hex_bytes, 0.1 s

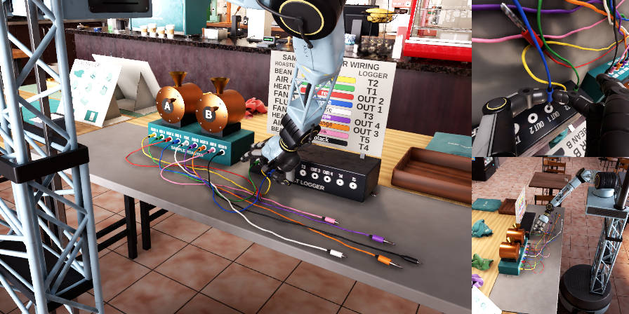R 127 534 1244, -20 77 60, -70 -55 46, 6, tips 0 -17 159, 30 93 176, 0 13 161, -30 106 172. Base. Camera 586, 1 36 93, 100 -3 0

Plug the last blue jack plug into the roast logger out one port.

7DD7FF8118048157FDFFF800800800800800800800800800800800800800800800
